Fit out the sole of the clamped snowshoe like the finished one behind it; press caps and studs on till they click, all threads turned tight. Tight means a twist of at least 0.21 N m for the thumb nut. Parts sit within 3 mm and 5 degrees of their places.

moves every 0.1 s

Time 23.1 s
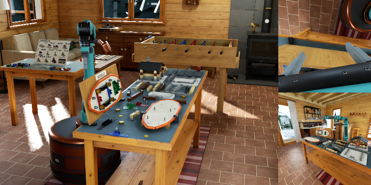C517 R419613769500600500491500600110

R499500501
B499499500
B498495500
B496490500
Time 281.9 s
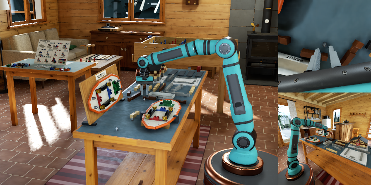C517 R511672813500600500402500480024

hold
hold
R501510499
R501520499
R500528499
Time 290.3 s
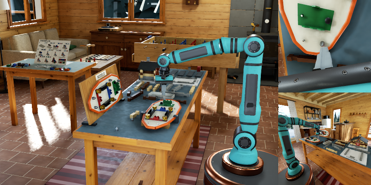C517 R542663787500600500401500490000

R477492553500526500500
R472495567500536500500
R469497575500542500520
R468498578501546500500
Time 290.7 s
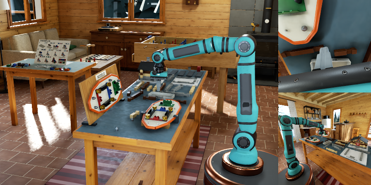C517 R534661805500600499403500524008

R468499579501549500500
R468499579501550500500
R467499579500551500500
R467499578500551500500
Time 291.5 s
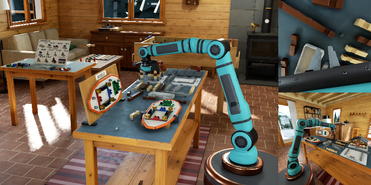C517 R512662855500600500475500597020

R482521544501528500500
R489525528500521500500
R494524516500515500500
R498517506500509501500
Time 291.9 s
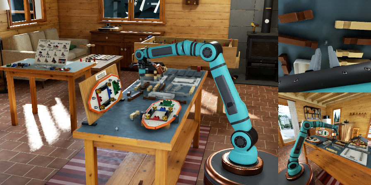C517 R507670867500600500503500600020

R500508501
hold
hold
hold
hold
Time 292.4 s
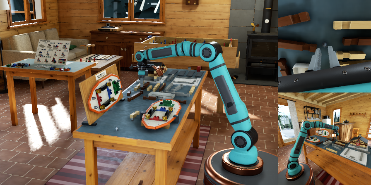C517 R507672868500600500507500600020

hold
R501498499
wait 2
R500509499500500500504
R500520499
R500528499
R500527499
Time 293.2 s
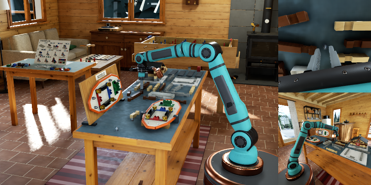C517 R507677867500600500507500600024

R501518499
R501509499
hold
hold
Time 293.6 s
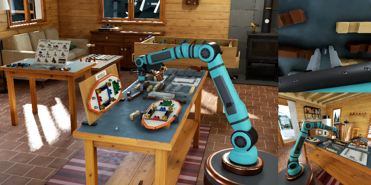C517 R507682867500600500507500600024

R501499499500500500476
hold
hold
hold
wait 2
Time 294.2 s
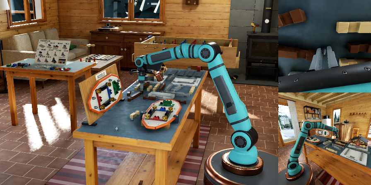C517 R507682867500600500507500600015

R501486500
R502473499
R504457495501499500500
R507450489501498500500
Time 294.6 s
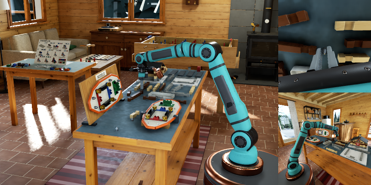C517 R507674867500600500506500600015

R513453479500496500500
R518460469500496500500
R525472458500495500500
R531482449500494500500
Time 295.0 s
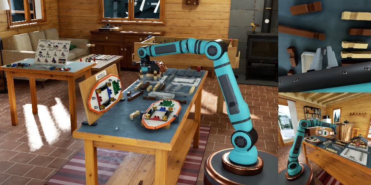C517 R513662857500600500501500600015

R537491439500493500500
R541496432500492500500
R543498428500492500500
R544498426499492500500
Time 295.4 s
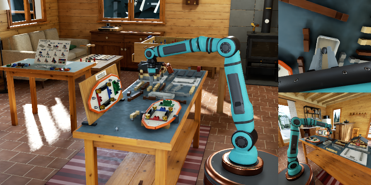C517 R524661839499600501494499600015

R545498426499492499500
R545498425499491499500
R545499425500491499500
R544499425500491500500
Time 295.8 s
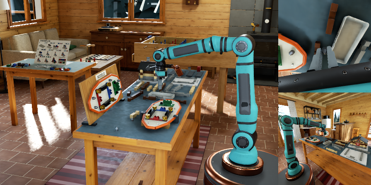C517 R540661812500600501483499599015

R544499426499492500500
R543499428499493500500
R540501435499494500500
R534503443499495500500
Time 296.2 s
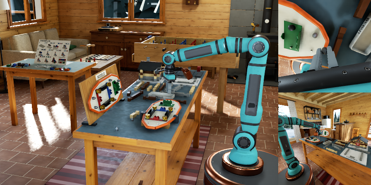C517 R553662790500600501476499597015

R526507457499496500500
R518509470499497500500
R510507483
hold
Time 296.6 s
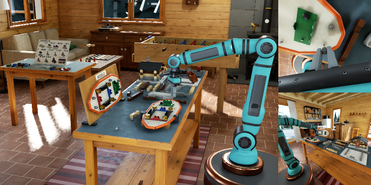C517 R559664781500600500473500596015

R502500498500499500500
hold
hold
hold
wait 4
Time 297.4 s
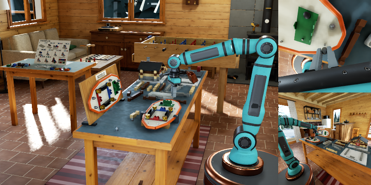C517 R559665780500600500472500596015

R500505500
R500512500
R501517500
R501518500
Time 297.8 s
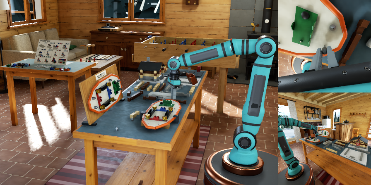C517 R559668780500600500472500596015

R501513500
R501509500
R501507500
R501507500
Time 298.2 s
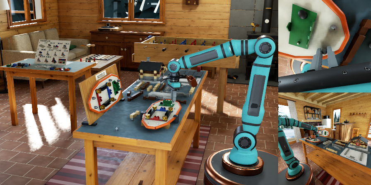C517 R559672780500600500472500596015

hold
hold
hold
hold
R501500500500500500510
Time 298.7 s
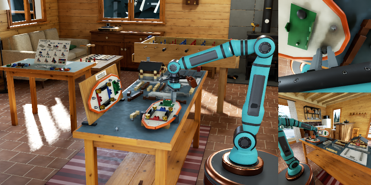C517 R559673780500600500472500596015

R501500500500500500509
hold
hold
R501492499
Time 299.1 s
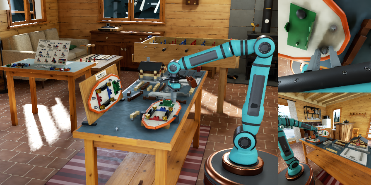C517 R559673781500600500472500596024

R501482499
R501477498
R502482496
R502490495
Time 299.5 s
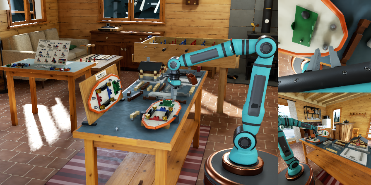C517 R559668780500600500472500596024

hold
hold
hold
R501499500500500500476
hold
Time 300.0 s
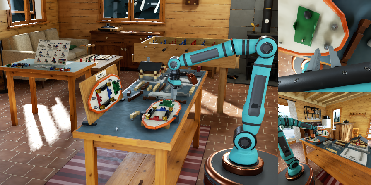C517 R559667779500600500472500596024

hold
hold
R501501500
R501503499
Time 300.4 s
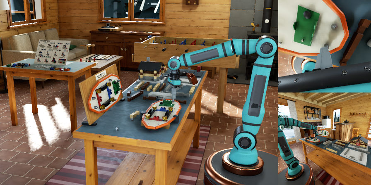C517 R559667779500600500472500596000

R501506499
R501508499
R501510500
R501512500
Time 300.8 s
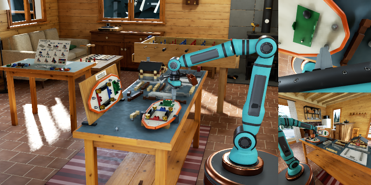C517 R559669779500600500472500596000

R501514500
hold
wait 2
R501506500
R501498500
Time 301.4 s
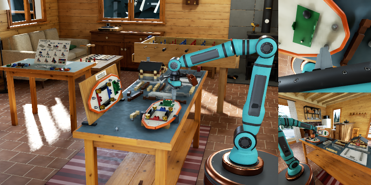C517 R559669779499600501472499596000

R501489500
R501480502
R501476510500501500500
R500479521500503500500
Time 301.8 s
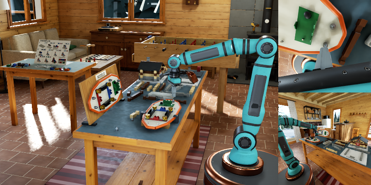C517 R559665780500600500472500596000

R498487540500506500500
R496492557500509500500
R495496571500512500500
R494497579500514500520
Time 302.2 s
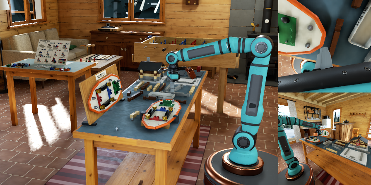C517 R557661798500600499482501598000

R494499583500516500500
R495499585501517500500
R495499586501517500500
R495499586501518500500
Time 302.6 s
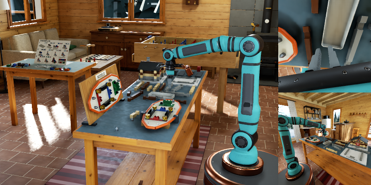C517 R555661822500600499498501600020

R494499586501518500500
R494499585501519500500
R494499585501519500500
R494499585501519500500
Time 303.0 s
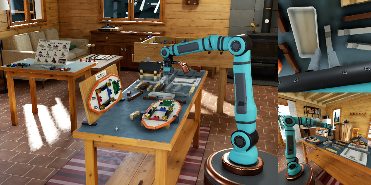C517 R553661853500600499521501598020

R494499585501519500500
R494499585501519500500
R494499585501518500500
R494499585501518500500
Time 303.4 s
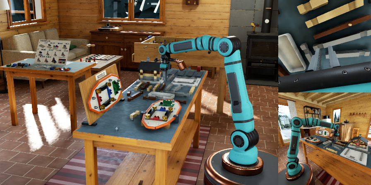C517 R550661880500600499540501591020

R494499585501517500500
R495500583501517500500
R495502579501515500500
R495507573501514500500
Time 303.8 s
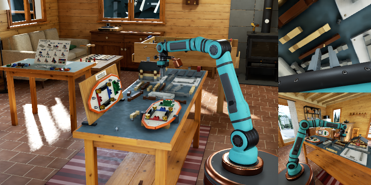C517 R548661904500600499555501584020

R496514561501512500500
R497522547501510500500
R499525530501507500500
R500524516501505500500
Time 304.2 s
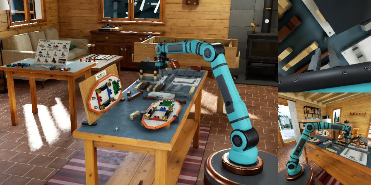C517 R547668921500600500565500576020

R500516507
R500508502500502501500
hold
R501499499
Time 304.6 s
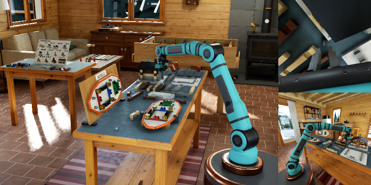C517 R546672923500600500567500574020

R501498499500500500500
hold
R501504499500500500504
R500515500
R500524500
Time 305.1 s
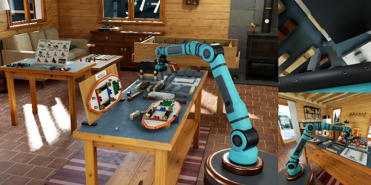C517 R546675923500600500567500574024

R500528500
R501523499
R501514499
R501506499
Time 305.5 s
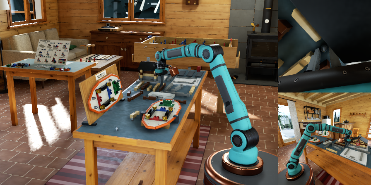C517 R546682923500600500567500574024

hold
hold
R501499499501500500476
hold
